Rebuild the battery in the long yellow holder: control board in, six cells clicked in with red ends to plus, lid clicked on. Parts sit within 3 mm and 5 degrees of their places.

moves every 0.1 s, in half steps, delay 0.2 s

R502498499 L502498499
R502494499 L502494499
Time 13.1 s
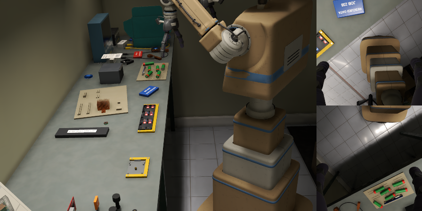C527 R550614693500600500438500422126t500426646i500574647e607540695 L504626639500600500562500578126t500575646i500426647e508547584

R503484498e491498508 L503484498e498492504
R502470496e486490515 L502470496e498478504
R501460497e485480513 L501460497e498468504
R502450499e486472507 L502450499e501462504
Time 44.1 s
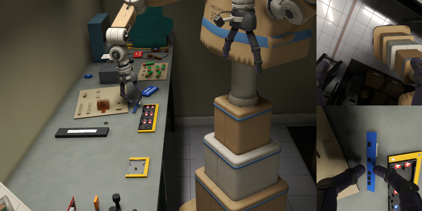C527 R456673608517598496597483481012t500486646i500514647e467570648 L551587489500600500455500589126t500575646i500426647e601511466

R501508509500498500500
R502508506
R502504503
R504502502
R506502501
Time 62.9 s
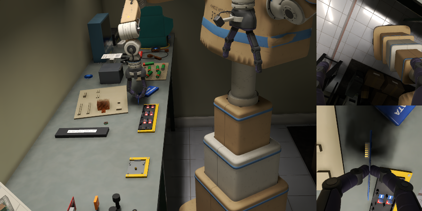C527 R461668612500600499600500506000t500494645i500506646e467566655 L551587490500600500455500589126t500575646i500426647e601511466

R520492384500512500500e506506385
R521506389500512500500
R517518418500510500500
R512530450498506501500
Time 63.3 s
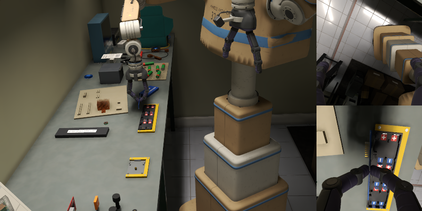C527 R465664590500600500600500498000t500494645i500506646e467564637 L551588489500600500455500589126t500575646i500426647e601511466

R505528482498502501500
R501514497
hold
hold
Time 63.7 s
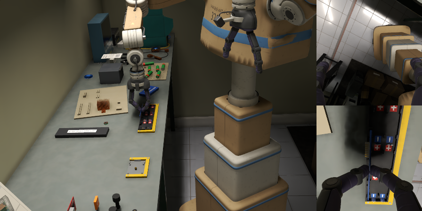C527 R467669580500600500600500494000t500494645i500506646e470569625 L552587489500600500455500589126t500575646i500426647e601511466

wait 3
R501496504
hold
R501498504
hold
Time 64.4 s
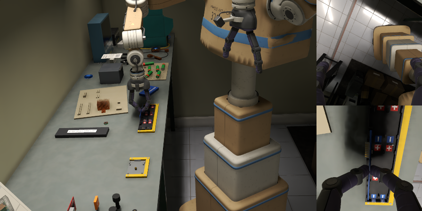C527 R467669580500600500600500494000t500494645i500506646e470569625 L552587489500600500455500589126t500575646i500426647e601511466

hold
R503508501
R502516499499502498500
R503518501
R501514502
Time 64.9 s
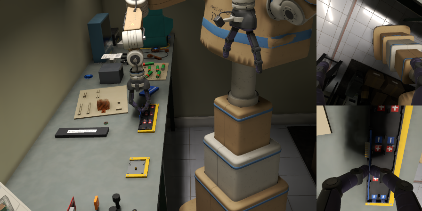C527 R466670580500600500600500494000t500494645i500506646e470570624 L552587489500600500455500589126t500575646i500426647e601511466

R501508502
hold
hold
R502498503499498498500
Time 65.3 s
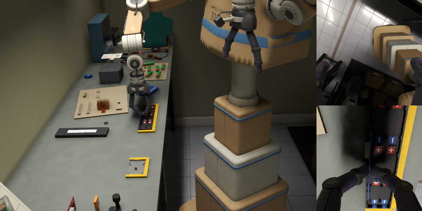C527 R466674580501600500600499493000t500494645i500506646e471572624 L552587489500600500455500589126t500575646i500426647e601511466

R501500504496498498500
R501500504494500499500
R501502504496500498500
R503502505
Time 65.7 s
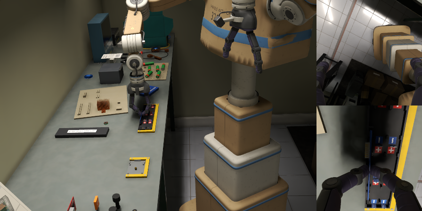C527 R467674580502600499600498494000t500494645i500506646e471572625 L552587489500600500455500589126t500575646i500426647e601511466

R503504505
hold
R502506503
R502508503
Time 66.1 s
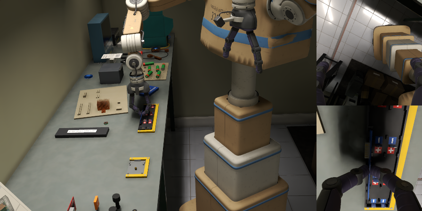C527 R467674580503600497600497494000t500494645i500506646e471572626 L552587489500600500455500589126t500575646i500426647e601511466

R502498503
hold
hold
hold
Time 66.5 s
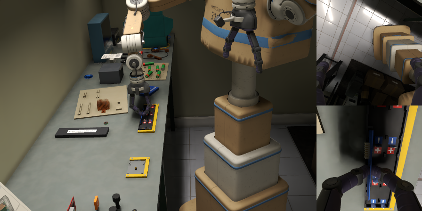C527 R467674580503600497600497495000t500494645i500507646e471573626 L552587489500600500455500589126t500575646i500426647e601511466

hold
hold
hold
hold
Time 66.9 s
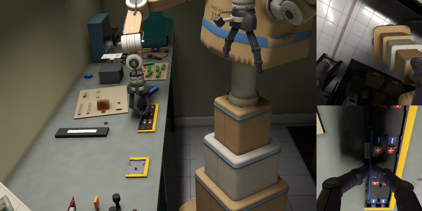C527 R467674580503600497600497494000t500494645i500507646e471573626 L552587489500600500455500589126t500575646i500426647e601511466

R499500503
R498500504
R498502504
R499504503
R502506503
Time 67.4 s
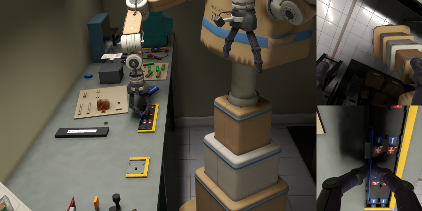C527 R467674580503600497600497495000t500495645i500507646e471573626 L552587489500600500455500589126t500575646i500426647e601511466

hold
R501498502
R499498503
hold
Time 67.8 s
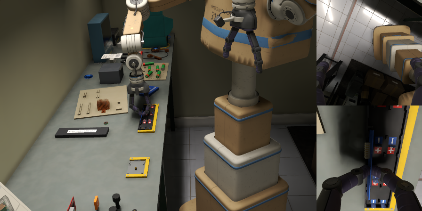C527 R466674580503600497600497495000t500495645i500507646e471573626 L552587489500600500455500589126t500575646i500426647e601511466

hold
hold
hold
hold
R498500504
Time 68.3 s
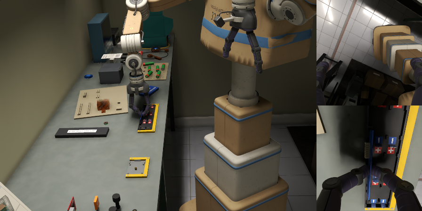C527 R466674580503600497600497495000t500495645i500507646e471573626 L552587489500600500455500589126t500575646i500426647e601511466

R495500503
R495500503
R498502504
R499504503
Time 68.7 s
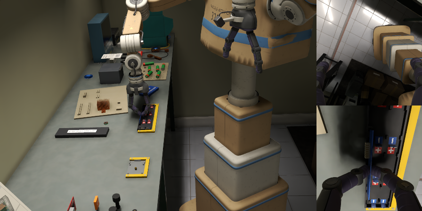C527 R466674580503600497600497495000t500495645i500507646e471573626 L552587489500600500455500589126t500575646i500426647e601511466

R501506504
hold
hold
R501502504
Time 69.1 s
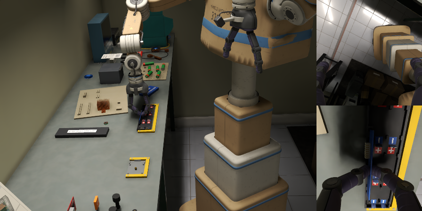C527 R465674580503600497600497495000t500495645i500507646e471573626 L552587489500600500455500589126t500575646i500426647e601511466

R501496504501500502500
R501494504502500503500
R503492505505500504500
R503492505505500504500
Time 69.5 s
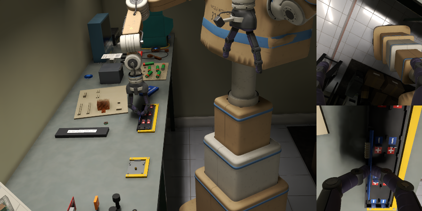C527 R465674580502600498600498495000t500495645i500507646e471573626 L551587489500600500455500589126t500575646i500426647e601511466

hold
hold
Rt500512494i500477488
hold
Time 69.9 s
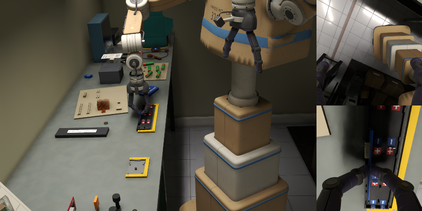C527 R465673581500600500600500495000t500495645i500507646e471572624 L552587489500600500455500589126t500575646i500426647e601511466

hold
R499498503500500493500
R497498502499500484500
R497498502498500480500
R497498502498500482500
R499498503498500489500
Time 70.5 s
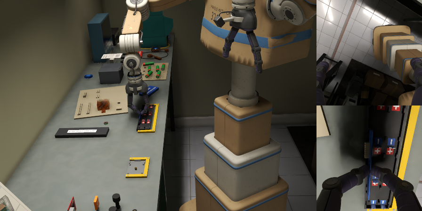C527 R465673581506600500600494495000t500494645i500507646e471572624 L552587489500600500455500589126t500575646i500426647e601511466

hold
hold
hold
hold
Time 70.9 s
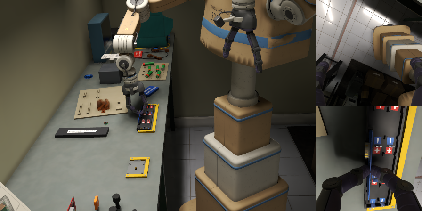C527 R465673580515599499599485495000t500494645i500507646e471573623 L552587489500600500455500589126t500575646i500426647e601511466

R502498503
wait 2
R502498503
R502498503502500499500
R502500503
hold
R502500503
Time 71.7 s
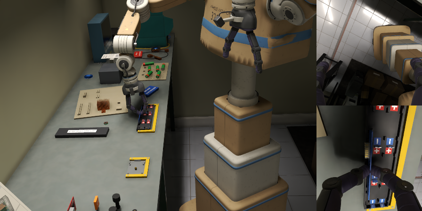C527 R465674581515599499599485494000t500494645i500507646e472573623 L552587489500600500455500589126t500575646i500426647e601511466

R502500503
R502502503
hold
R502502503
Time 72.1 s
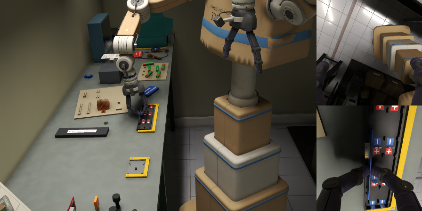C527 R465674581515599499599485494000t500494645i500507646e472574623 L552587489500600500455500589126t500575646i500426647e601511466

hold
R502498503
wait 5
R502496503t500509496i500482491
R502494503t500503499i500494498
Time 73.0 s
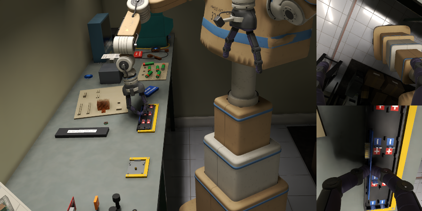C527 R465674581515599500599485494000t500494645i500507646e472574622 L552587489500600500455500589126t500575646i500426647e601511466

Rt500499500i500501500
R501494502t500497500i500503500
Rt500496499i500505499
Rt500486500i500514499
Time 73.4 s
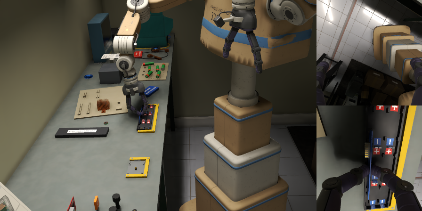C527 R465674581515599500599485494000t500493646i500508647e472573623 L552587489500600500455500589126t500575646i500426647e601511466

Ri500512500
Rt500492501
Ri500503500
hold
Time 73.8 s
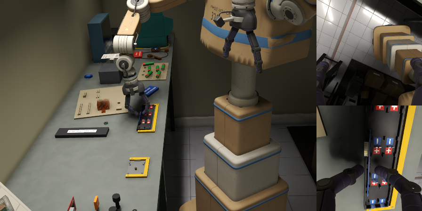C527 R465674581515599500599485494021t500481646i500519646e472573623 L552587489500600500455500589126t500575646i500426647e601511466

R502498503
R502502503
R505506504
R507506503
R508504502
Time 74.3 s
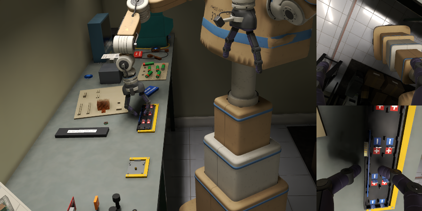C527 R465674581515599500599485494026t500479646i500521646e472573623 L552587489500600500455500589126t500575646i500426647e601511466

R509502503
R511500502
R511498502
R511498502
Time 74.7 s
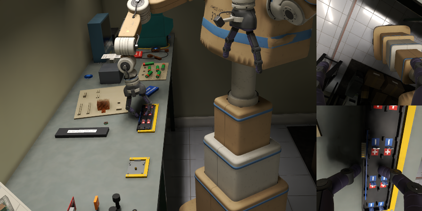C527 R466676581515599500599485494026t500479646i500521646e472575623 L552587489500600500455500589126t500575646i500426647e601511466

hold
R507498503
hold
R502496503
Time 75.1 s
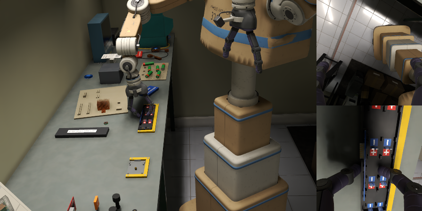C527 R468676580515599500599485494026t500479646i500521646e472575623 L552587489500600500455500589126t500575646i500426647e601511466

R499490503499500503500
R497484502501500504500
R497478502501500509500
R497474502501500512500
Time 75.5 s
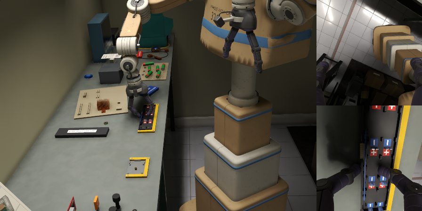C527 R468675580514599499599486494026t500479646i500521646e472574624 L552587489500600500455500589126t500575646i500426647e601511466

R499480503500500510500
hold
hold
hold
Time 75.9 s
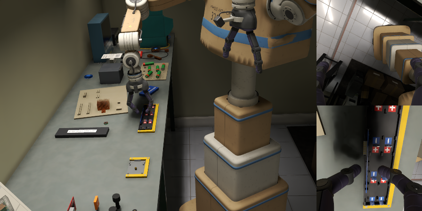C527 R467671580507600500600493494026t500479646i500521646e471571625 L552587489500600500455500589126t500575646i500426647e601511466

R501476512500512500500t500495500i500504500
R500456529500528500500
R498452564500550500500
R495458598499574498500t500499500
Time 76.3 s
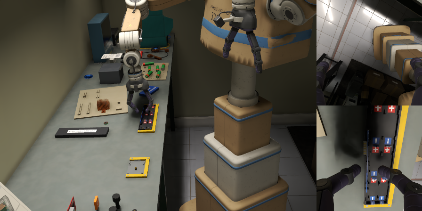C527 R467669581507600500599493491028t500478646i500522646e470570626 L551587489500600500455500589126t500575646i500426647e601511466

R493470621499594498500
R494480633500608500500e508496642
R498484635500612500500e523492639
R500486634502614499500e535492629
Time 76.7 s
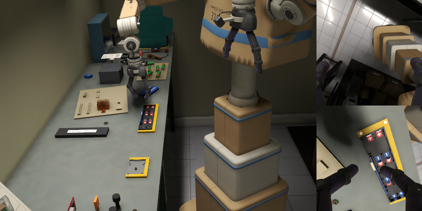C527 R466661599505600496582493444034t500474646i500525646e467567650 L552587489500600500455500589126t500575646i500426647e601511466

R508492635502616499500
R514494633502614499500
R523498632503612498500
R527502632503612498500
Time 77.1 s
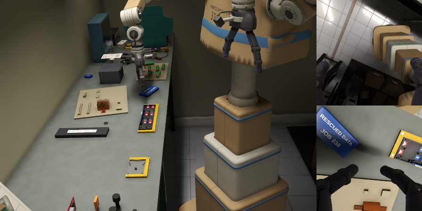C527 R465659628500600494513494401034t500474646i500525646e474566679 L551587489500600500455500589126t500575646i500426647e601511466

R534506627503612498500
R538508626503612498500
R543510626502612496500
R543510623502608496500
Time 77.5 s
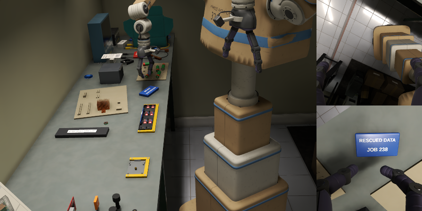C527 R470659656497600496435495424034t500474646i500525646e491564702 L551587490500600500455500589126t500575646i500426647e601511466

R543516619502596496500
R537520603501572497500e563488527 Le497500499
R528528573501548497500e537496516
R517532539500524500500e506502501
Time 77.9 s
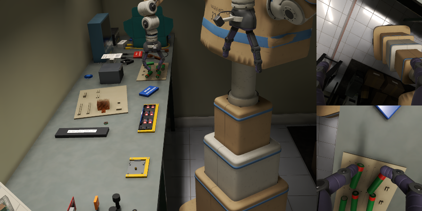C527 R479662683499600499400499492034t500474646i500525646e509559714 L551587490500600500455500589126t500575646i500426647e601511466

R509522516502508499500e498502497
R503506505
R502498499501500502500
hold
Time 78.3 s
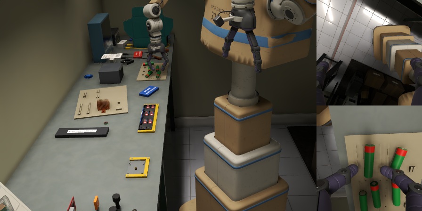C527 R483669694500600500401500516034t500474646i500525646e514559715 L551587490500600500455500589126t500575646i500426647e601511466

hold
hold
R502496499
R502502499t500505500i500496500
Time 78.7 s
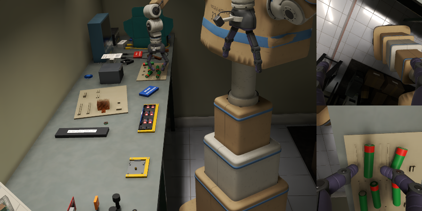C527 R483669694500600500401500516034t500474646i500525646e514559715 L551587490500600500455500589126t500575646i500426647e601511466

R503514498500502500500
R503524498t500505500i500496500
R503528498t500505500i500496500
R503522498t500505500i500496500
R503510498t500505500i500496500
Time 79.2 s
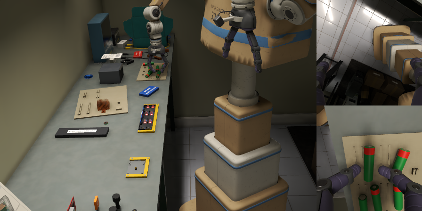C527 R483672693500600500401500517026t500479646i500522646e512560714 L551587490500600500455500589126t500575646i500426647e601511466

R502502499t500505500i500496500
Rt500505500i500496500
Rt500503499i500496499
Rt500509496i500486495
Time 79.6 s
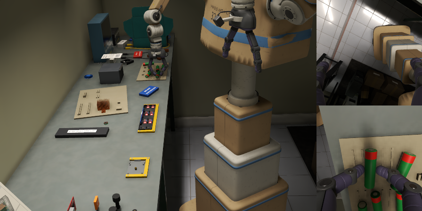C527 R483676693500600500401500517016t500485646i500518646e509561713 L551587490500600500455500589126t500575646i500426647e601511466

R503486501t500515493i500477490
R503462501t500517492i500476488
R498442482500492500500t500517492i500475488
R487432453500478500500
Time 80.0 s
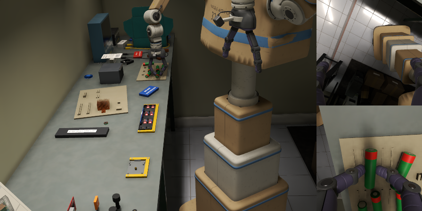C527 R483675693500600500401500517013t500487646i500516646e510561714 L551587490500600500455500589126t500575646i500426647e601511466

R476442422502456499500t500517492
R465460396502430499500
R461478383501410497500
R461482376502396496500
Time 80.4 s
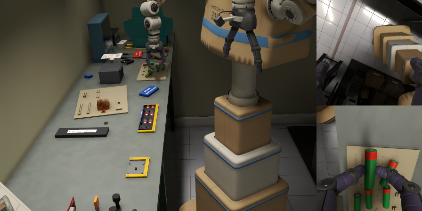C527 R480663684500600500400500499012t500487646i500516646e510560714 L552587490500600500455500589126t500575646i500426647e601511466

R465484378502390496500e393516416
R468486376504388495500
R472488374507386495500
R483494373508390497500e410488358
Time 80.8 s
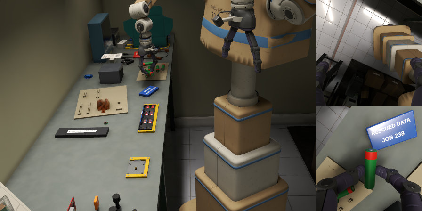C527 R472659659502600502426502433012t500487646i500516646e490564700 L551587490500600500455500589126t500575646i500426647e601511466

R488496370509388499500e422474345
R492498372511388502500e444480337
R503502374512388504500e466486334
R511506371512386506500e485492338
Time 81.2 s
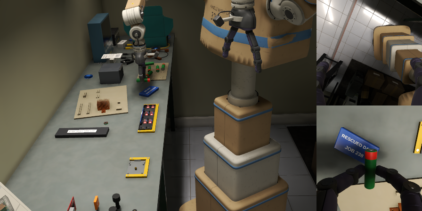C527 R466658632500600509501509400012t500487646i500516646e470562671 L551587490500600500455500589126t500575646i500426647e601511466

R518510374511390509500e505502348
R523512375511390512500e519508361
R522516383506402513500e527510384
R518524393504418512500e532524405
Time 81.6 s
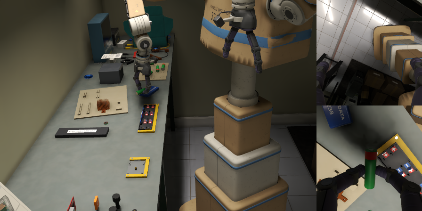C527 R467660605486598513573519435012t500487646i500516646e467560637 L551587489500600500455500589126t500575646i500426647e601511466

R514532422500444510500e525534441
R509542460499468506500
R505534489498486504500
R501516502
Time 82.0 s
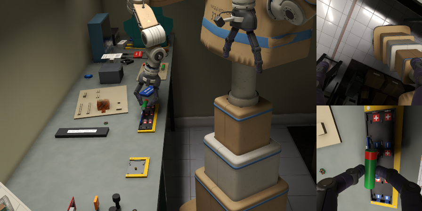C527 R471666582472596505595528488012t500487646i500516646e473565617 L552587489500600500455500589126t500575646i500426647e601511466

hold
hold
hold
R501502502
